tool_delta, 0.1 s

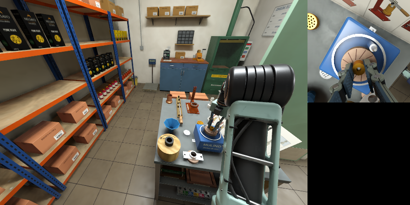R 386 502 476, 0 100 0, 63 0 -78, 23. Base. Head 12 33. Camera 1466, 0 55 84, 100 0 0

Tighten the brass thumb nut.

R498499500499500552477 B500500500
